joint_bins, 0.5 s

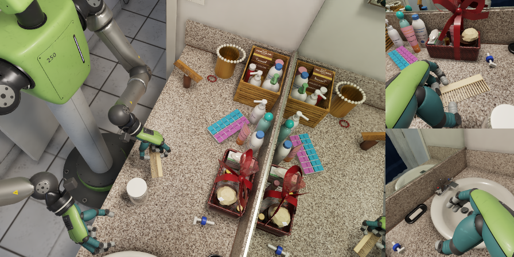R joints 28 97 -44 135 23 -56 148, 485 -398 282, 65 35 -68, 47 -88 -1, 68, tips 15 5 124, 24 88 125, 6 88 125, -10 40 66, -21 39 59. L joints 33 2 -62 108 -11 -100 102, 481 -104 156, 27 -41 -87, -85 -53 -1, 22, tips 17 -21 107, 17 -71 108, 6 -45 64, -10 -42 57, -22 -41 52. Camera 697 -452 1166, -12 46 -88, 92 39 8

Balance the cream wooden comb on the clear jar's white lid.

128 128 128 128 128 128 128 180 128 128 128 128 128 128 128 128 128 128 128 128 128 128 128 139 118 119 111 162 173 89 17 128 125 128 129 131 127 128 128 127 128 127 127 128 127 127
